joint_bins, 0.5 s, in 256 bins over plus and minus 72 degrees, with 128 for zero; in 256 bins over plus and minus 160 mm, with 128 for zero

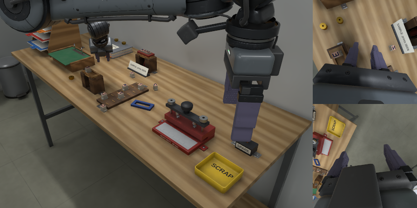R joints 21 8 5 80 26 -103 -33, 535 -372 363, 0 0 -100, 0 -100 0, 94. L joints -22 42 -49 93 9 -79 -24, 79 377 132, -16 53 -83, 96 27 0, 34. Torso joints 786. Base. Camera 442 -745 618, -9 84 -54, 100 10 -2

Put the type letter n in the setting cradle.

128 128 128 128 128 128 128 255 151 144 126 97 78 215 79 91 128 128 128 128
